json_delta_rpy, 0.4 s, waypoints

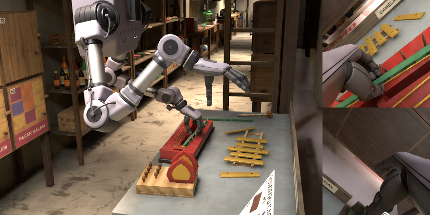R 522 -326 439, 36 1 -93, 92 14 36, 96, tips 15 -12 123, 26 105 124, 5 106 125, -16 106 122, -40 102 103. L 281 288 78, 8 0 -100, -99 8 -8, 20, tips 14 -29 124, 22 -63 125, 5 -63 125, -12 -43 56, -28 -40 51. Base. Camera 662 -1404 728, -30 91 -29, 95 30 -3

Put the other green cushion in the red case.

{"right": {"position": {"x": 0.1, "y": 0.0, "z": -0.3}}, "left": {"position": {"x": 1.2, "y": 7.9, "z": 32.6}, "rotation": {"roll": -0.1, "pitch": 0.0, "yaw": 2.0}, "grip": 0.26, "thumb": {"thumb_x": 0.0, "thumb_y": 2.0, "thumb_z": 0.0}, "index": {"index_x": 0.0, "index_y": -4.0, "index_z": 0.0}, "middle": {"middle_x": 0.0, "middle_y": -3.0, "middle_z": 0.0}, "ring": {"ring_x": 0.2, "ring_y": 1.9, "ring_z": 8.8}, "little": {"little_x": 0.2, "little_y": 1.6, "little_z": 6.5}}, "base": {"forward": 0.1, "left": 0.0, "turn_left": 0.0}}
